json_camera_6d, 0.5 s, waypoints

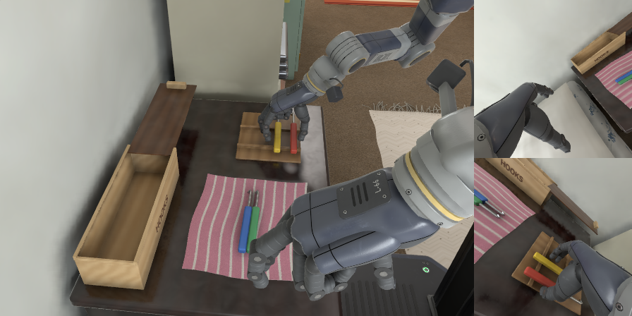R 112 -55 990, 0 76 65, -100 -6 7, 61, tips 15 8 125, 24 85 126, 6 85 126, -10 40 66, -22 39 60. L 83 111 401, 0 77 64, 100 6 -8, 96, tips 15 12 123, 24 -105 124, 6 -106 125, -10 -40 66, -21 -39 60. Base. Camera 626, 0 -76 -64
{"right": {"position": [0.112, -0.055, 0.990], "rotation": [-0.095, 0.643, -0.760, -0.995, -0.061, 0.073], "gripper": 0.061, "thumb": [0.015, 0.008, 0.125], "index": [0.024, 0.085, 0.126], "middle": [0.006, 0.085, 0.126], "ring": [-0.010, 0.040, 0.066], "little": [-0.022, 0.039, 0.060]}, "left": {"position": [0.083, 0.111, 0.401], "rotation": [0.095, -0.633, 0.769, 0.995, 0.058, -0.076], "gripper": 0.096, "thumb": [0.015, 0.012, 0.123], "index": [0.024, -0.105, 0.124], "middle": [0.006, -0.106, 0.125], "ring": [-0.010, -0.040, 0.066], "little": [-0.021, -0.039, 0.060]}, "base": [0.000, 0.000, 0.000]}

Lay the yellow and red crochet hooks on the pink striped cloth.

{"right": {"position": [0.113, -0.055, 0.989], "rotation": [-0.101, 0.641, -0.761, -0.995, -0.068, 0.075], "gripper": 0.030, "thumb": [0.015, 0.024, 0.125], "index": [0.024, 0.066, 0.126], "middle": [0.006, 0.066, 0.126], "ring": [-0.010, 0.040, 0.066], "little": [-0.021, 0.039, 0.060]}, "left": {"position": [0.084, 0.112, 0.401], "rotation": [0.096, -0.629, 0.772, 0.995, 0.060, -0.074], "gripper": 0.096, "thumb": [0.015, 0.012, 0.123], "index": [0.024, -0.105, 0.124], "middle": [0.006, -0.106, 0.125], "ring": [-0.010, -0.040, 0.066], "little": [-0.021, -0.039, 0.059]}, "base": [0.000, 0.000, 0.000]}
